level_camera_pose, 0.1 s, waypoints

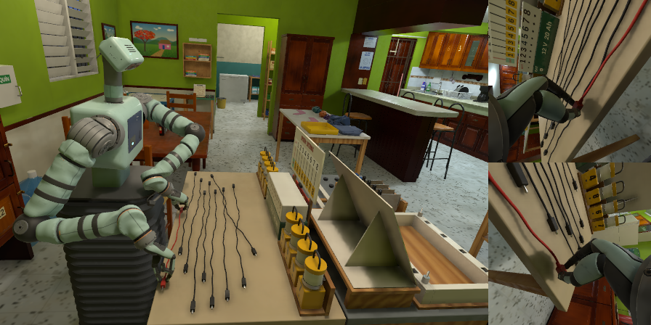R -199 640 629, 4 91 -42, 99 0 10, 2, tips 13 28 104, 13 49 105, 6 37 56. L -232 641 1026, -2 91 42, -100 0 -6, 1, tips 13 -30 105, 14 -50 105, 6 -37 56. Base. Camera 676, 2 37 93, 100 -6 0
R450660407504591458599500510002t500500500i500500500m500500500 L442660507498591542400500494001t500500500i500500500m500500500 B500500500

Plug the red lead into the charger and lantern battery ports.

R459647415511591459597500525001t501510497i502490497m500500498 L447648509503591542400500508000t501490497i501510497m500500498 B501499500
